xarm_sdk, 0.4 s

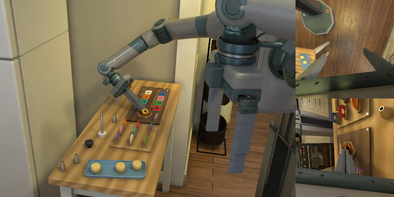R 414 -459 844, -65 45 -61, 50 -35 -79, 2. L 352 434 1214, 0 0 -100, 0 100 0, 128. Base. Camera 564 932 1548, -12 -90 -42, -99 11 3
right.set_servo_cartesian([413.8, -458.5, 844.5, -127.7, 0.0, 55.2])
right.set_gripper_position(12)
left.set_servo_cartesian([352.5, 433.5, 1214.4, -180.0, -0.1, -180.0])
left.set_gripper_position(850)
base.move(0.0, 0.0, 0.0)

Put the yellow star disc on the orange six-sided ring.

right.set_servo_cartesian([412.4, -457.8, 845.6, -127.8, 0.0, 55.2])
right.set_gripper_position(59)
left.set_servo_cartesian([352.1, 433.7, 1214.4, -180.0, -0.1, -180.0])
base.move(0.0, 0.1, 0.0)
